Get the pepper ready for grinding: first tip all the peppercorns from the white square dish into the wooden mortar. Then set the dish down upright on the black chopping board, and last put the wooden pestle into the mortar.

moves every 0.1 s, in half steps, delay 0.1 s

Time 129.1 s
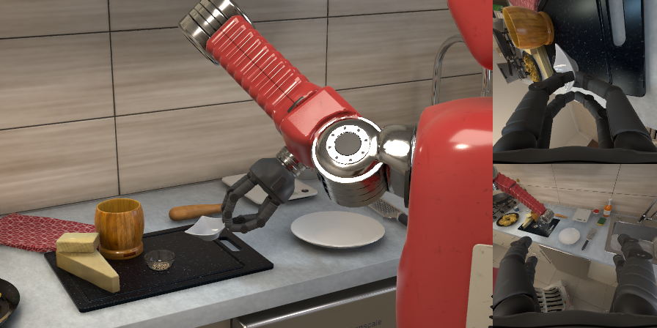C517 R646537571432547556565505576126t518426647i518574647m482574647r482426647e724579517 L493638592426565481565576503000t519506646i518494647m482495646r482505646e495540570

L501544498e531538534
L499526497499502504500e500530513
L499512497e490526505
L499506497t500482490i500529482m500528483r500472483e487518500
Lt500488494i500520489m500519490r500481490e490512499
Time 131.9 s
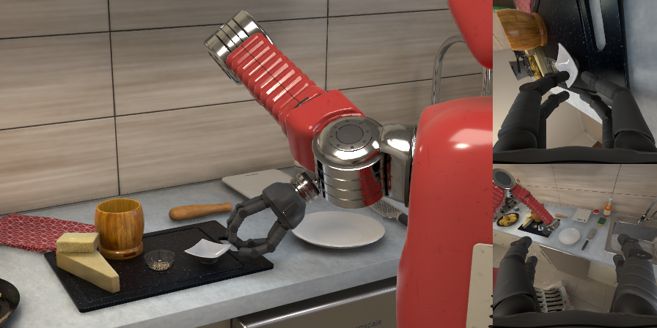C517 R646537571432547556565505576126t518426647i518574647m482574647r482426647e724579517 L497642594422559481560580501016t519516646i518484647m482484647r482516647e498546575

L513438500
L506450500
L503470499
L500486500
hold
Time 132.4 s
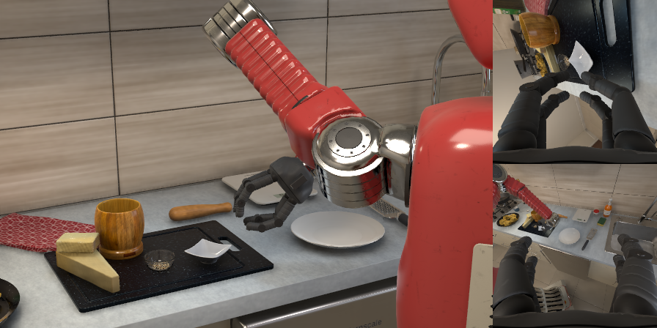C517 R646537571432547556565505576126t518426647i518574647m482574647r482426647e724579517 L500631594422559481560580501016t519516646i518484647m482484647r482516647e498538571

hold
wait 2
L499498504501502498500t500502500i500498500m500498500r500502500
L495496513499508496500t500506500i500494500m500495500r500506500
L493494527498514493500t500509500i500491500m500491500r500509500
L490492537497522490500i500492500m500492500r500508500
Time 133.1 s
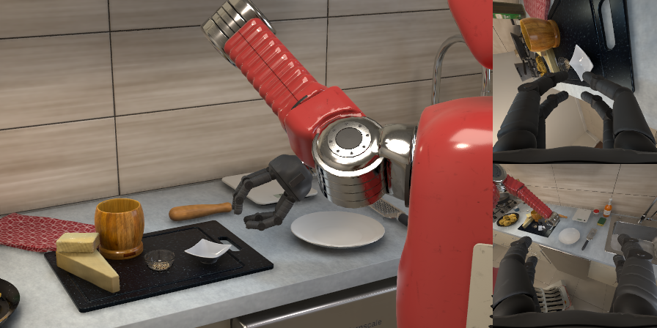C517 R646537571432547556565505576126t518426647i518574647m482574647r482426647e724579517 L499630598422561485562578497026t519522646i518479647m482479647r482521647e497538570

L488490547496528486500
L486488554495530484500
L485490556495532484500
L485490556495532484500
L485490556495532484500
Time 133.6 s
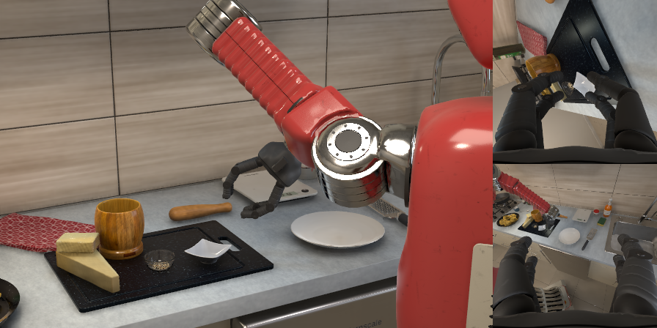C517 R646537571432547556565505576126t518426647i518574647m482574647r482426647e724579517 L495629613430571502569568475035t519526646i518474647m482474647r482526647e490537565

L485490556495532484500e465510479
L485492556495532484500e465514479
L485494556497532484500
L483500555497532484500
L482506557497532484500
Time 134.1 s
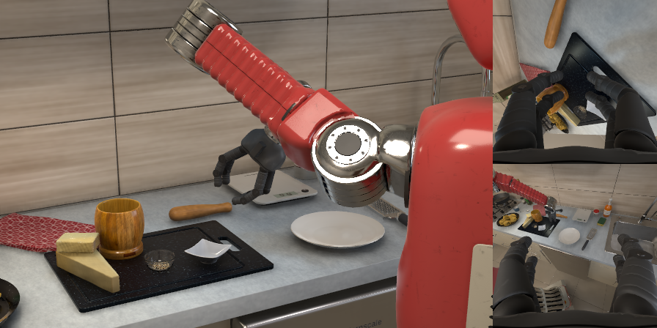C517 R646537571432547556565505576126t518426647i518574647m482574647r482426647e724579517 L492628629444581517567556452035t519526646i518474647m482474647r482526647e482540561

L483510555495530484500
L485514556495532484500
L484514558495532484500
L485514556495532484500
L483514555497532484500
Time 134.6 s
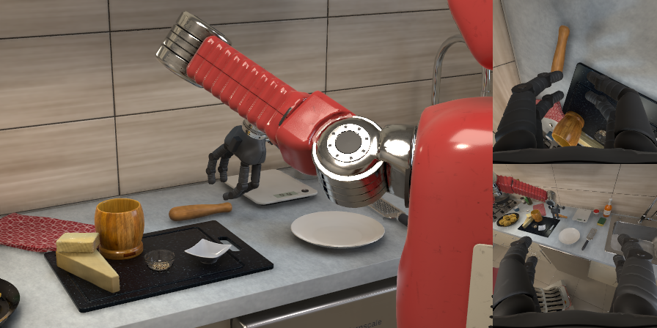C517 R646537571432547556565505576126t518426647i518574647m482574647r482426647e724579517 L488632643461589525560545433035t519526646i518474647m482474647r482526647e479545560

L482514557497532484500
L484514552497528484500
L486512546498526487500
L491506533499520491500
L493502519500512494500
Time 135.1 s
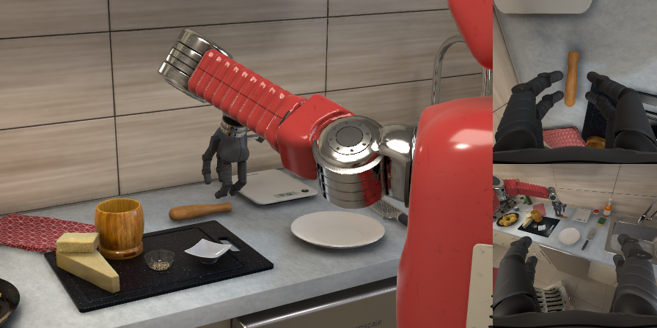C517 R646537571432547556565505576126t518426647i518574647m482574647r482426647e724579517 L485636657481594529545535418035t519526646i518474647m482474647r482526647e479553564

L497500508
L500498500500502500500
hold
L501498498500500500500
hold
